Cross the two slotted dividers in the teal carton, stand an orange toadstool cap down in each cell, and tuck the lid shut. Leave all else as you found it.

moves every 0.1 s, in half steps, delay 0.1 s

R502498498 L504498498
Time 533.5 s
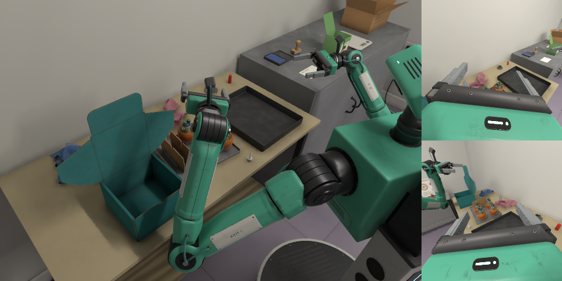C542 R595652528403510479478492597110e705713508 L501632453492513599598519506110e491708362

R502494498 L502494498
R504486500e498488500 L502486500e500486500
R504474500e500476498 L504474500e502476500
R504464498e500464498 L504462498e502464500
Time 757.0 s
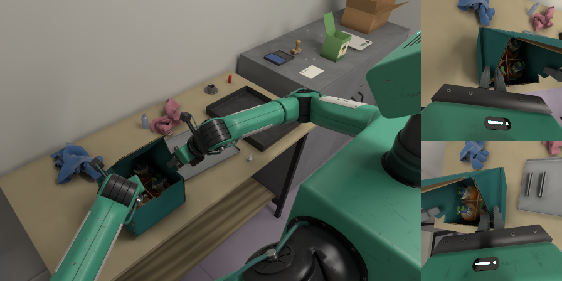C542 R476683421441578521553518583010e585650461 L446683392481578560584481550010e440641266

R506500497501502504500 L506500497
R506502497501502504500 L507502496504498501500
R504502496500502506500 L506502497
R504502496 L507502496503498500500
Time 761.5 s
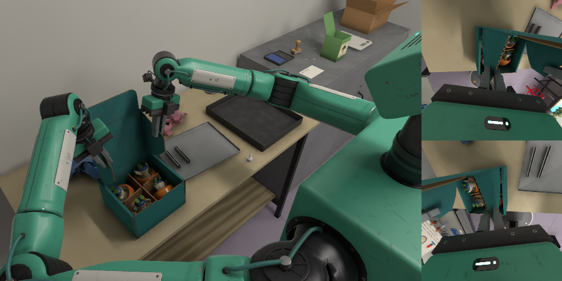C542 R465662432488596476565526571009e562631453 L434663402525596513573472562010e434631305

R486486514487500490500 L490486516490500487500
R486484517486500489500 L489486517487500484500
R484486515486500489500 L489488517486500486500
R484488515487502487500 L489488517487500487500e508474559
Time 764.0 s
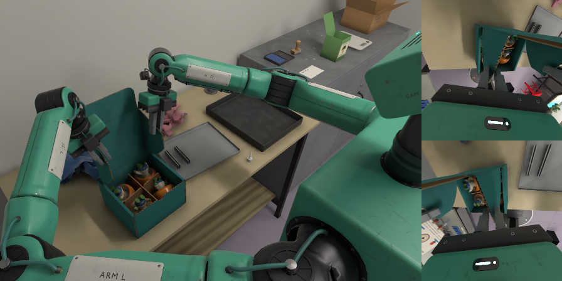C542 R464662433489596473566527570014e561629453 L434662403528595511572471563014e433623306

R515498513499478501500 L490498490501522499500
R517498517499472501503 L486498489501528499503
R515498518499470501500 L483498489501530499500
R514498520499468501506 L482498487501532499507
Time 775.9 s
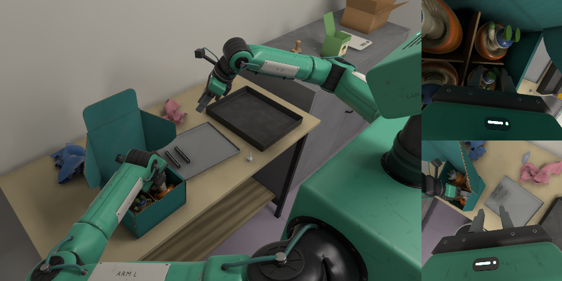C542 R497652455453588503511503599035e610629475 L466708423511589544555457572041e438645308

L506490492504500501500
L506490492504498501500
L506492494504498501509
L504494496
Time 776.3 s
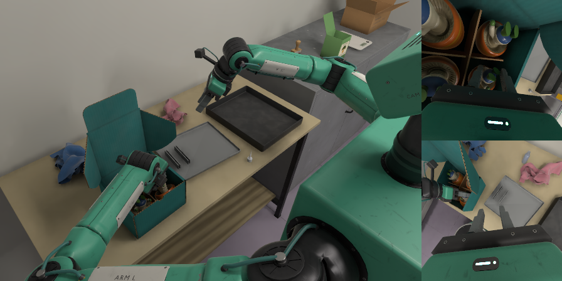C542 R497652455453588503511503599035e610629475 L467706422509588547555456571041e438645306

hold
hold
hold
L503496497499498501500
L504494496500498503500
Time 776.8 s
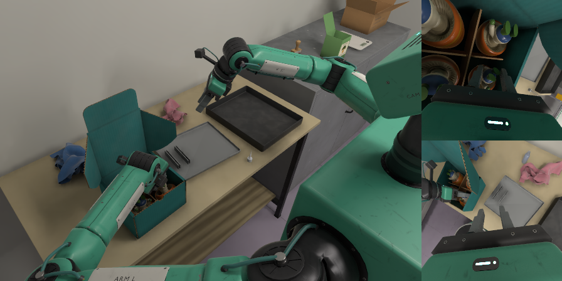C542 R497652455453588503511503599035e610629475 L467706422509588547555456571041e438645306

L506492494500498506500
L507492493501498507500
L509490492501498507500
L509492492503496506500
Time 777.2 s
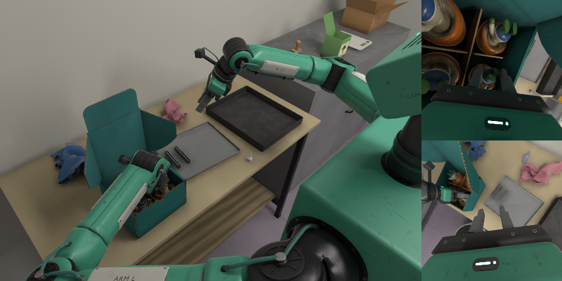C542 R497652455453588503511503599035e610629475 L468704421505588548555458572040e438645305

L509492492503496506509
L510492490503498506500
L510494490503498506500
L509494492504498504509
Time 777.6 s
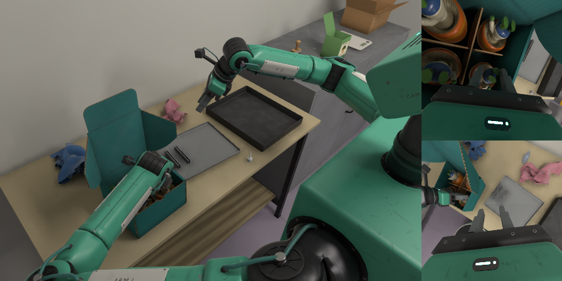C542 R497652455453588503511503599035e610629475 L469703419500587550555459572040e438645304

L509494492506498503500
L507496493506498503497
L509496492506498503509
L509498492506496503497
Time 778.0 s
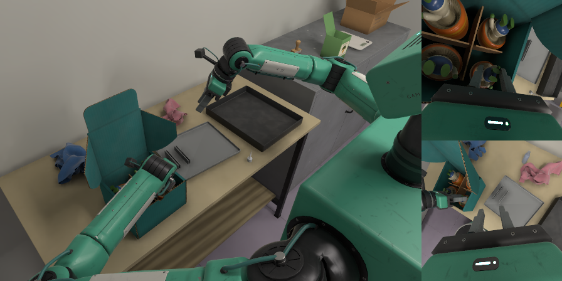C542 R497652455453588503511503599035e610629475 L471702417496585553555457571038e438646301

L507498493504498501509
L506500494503498500509
hold
hold
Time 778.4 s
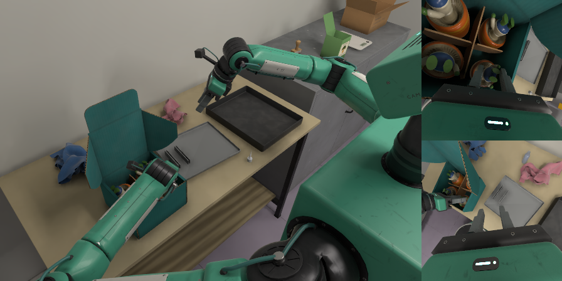C542 R497652455453588503511503599035e610629475 L472702416494583556554456571038e438647300

hold
hold
L504500499500500500500
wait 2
L504500499501500501500
L504500499501500504500
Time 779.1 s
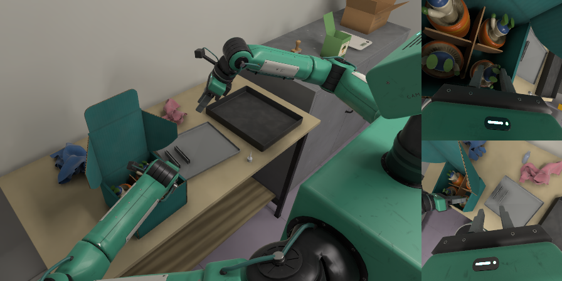C542 R497652455453588503511503599035e610629475 L472702416494582556555456571038e438647300

L506498497501500507500
L506498497501500510500
L504498499501500513500
L504498499501500513500
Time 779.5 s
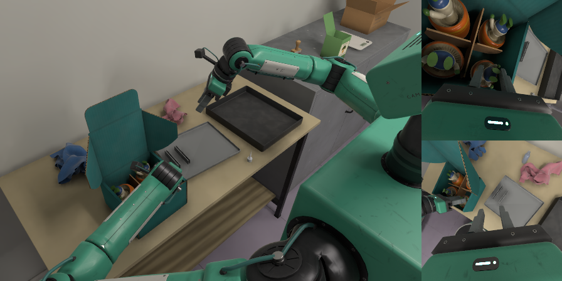C542 R497652455453588503511503599035e610629475 L472702416487581557558459571037e439648301

L507498499503502511509
L507498499503502511500
L507500499503500511500e501500510
L504500499503500511500
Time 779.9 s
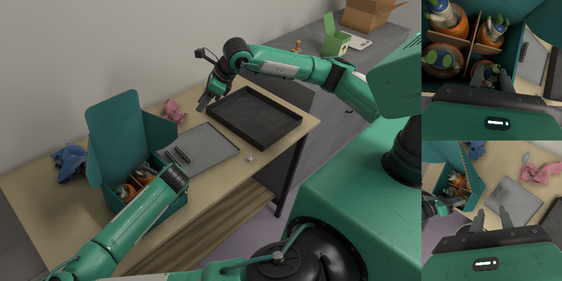C542 R497652455453588503511503599035e610629475 L473702416481578559562463569037e439649302

L504498499501500510500
L504498499500500506509
L504500499500500503500
hold
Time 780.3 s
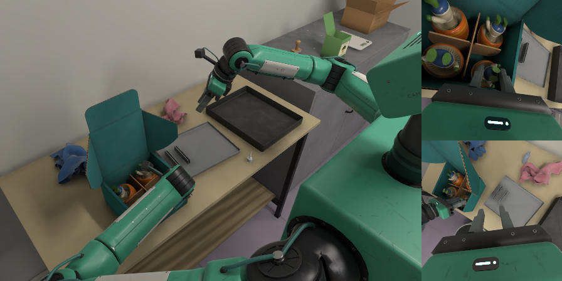C542 R497652455453588503511503599035e610629475 L474702416477577559564466569036e439649303

L501500499500500500509
hold
L501500499
hold
